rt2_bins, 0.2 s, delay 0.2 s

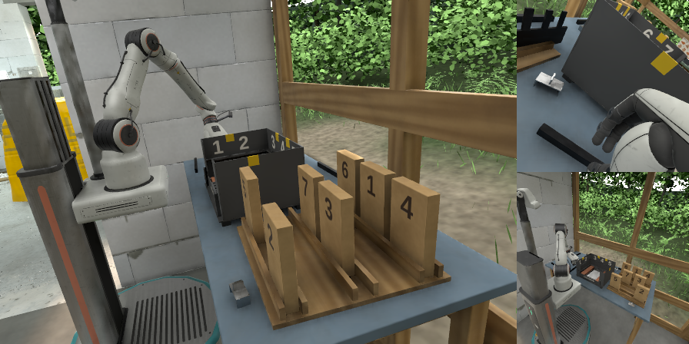R 446 240 55, 0 -1 -100, 13 -99 1, 26, tips 21 43 177, 33 90 178, 9 90 178, -14 57 94, -30 55 85. Base. Camera 272 -1166 475, 21 92 -32, 96 -26 -11

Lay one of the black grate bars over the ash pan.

0 128 128 121 128 128 128 224 128 130 128 128 126 128 128 125 128 128 128 128 128 128 128 128 128 128
